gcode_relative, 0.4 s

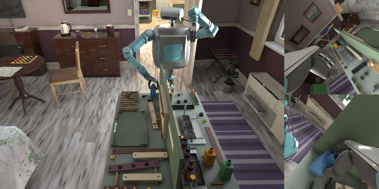R 440 -218 89, 0 0 -100, 14 99 0, 49, tips 15 14 124, 21 78 126, 4 78 126. L 503 83 569, 0 0 -100, -100 0 0, 18, tips 15 -30 124, 21 -63 125, 4 -63 125. Base. Camera 2061 -349 1050, -84 1 -54, 2 100 -2

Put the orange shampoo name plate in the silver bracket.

T1 G91 G1 X0.0 Y0.0 Z5.1 A0.0 B0.0 C0.0 S33.3
T1 M100 (thumb) 1.0 11.4 -0.9
T1 M100 (index) 0.0 -3.0 -0.9
T1 M100 (middle) 0.0 -0.3 -0.9
T2 G91 G1 X-1.2 Y1.9 Z-7.0 A0.0 B0.0 C-1.5 S17.8
